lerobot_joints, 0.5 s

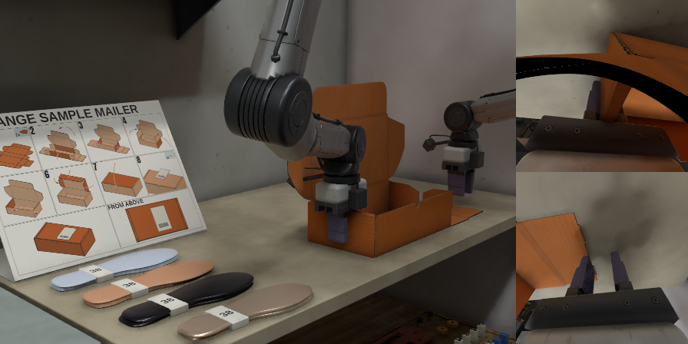R joints -10 31 -15 91 28 -74 -1, 314 -360 840, 0 1 -100, 25 -97 -1, 30. L joints -4 23 -58 100 9 -78 73, 197 94 830, 0 0 -100, 25 -97 0, 9. Torso joints 596. Base. Camera -760 857 1193, 84 -51 -20, -52 -85 -1
{"right_j1.pos": -9.7, "right_j2.pos": 31.2, "right_j3.pos": -15.0, "right_j4.pos": 91.2, "right_j5.pos": 28.2, "right_j6.pos": -74.1, "right_j7.pos": -0.6, "right_grip.pos": 31, "left_j1.pos": -4.2, "left_j2.pos": 23.1, "left_j3.pos": -58.0, "left_j4.pos": 100.1, "left_j5.pos": 8.6, "left_j6.pos": -78.3, "left_j7.pos": 73.3, "left_grip.pos": 9, "t1.pos": 596.3, "forward.pos": 0.0, "left.pos": 0.0, "turn_left.pos": 0.0}

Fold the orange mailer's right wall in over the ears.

{"right_j1.pos": -9.5, "right_j2.pos": 31.6, "right_j3.pos": -14.8, "right_j4.pos": 90.4, "right_j5.pos": 28.5, "right_j6.pos": -73.4, "right_j7.pos": -1.2, "right_grip.pos": 31, "left_j1.pos": -4.1, "left_j2.pos": 22.7, "left_j3.pos": -58.1, "left_j4.pos": 98.6, "left_j5.pos": 8.6, "left_j6.pos": -77.1, "left_j7.pos": 73.1, "left_grip.pos": 0, "t1.pos": 595.5, "forward.pos": 0.0, "left.pos": 0.1, "turn_left.pos": 0.0}
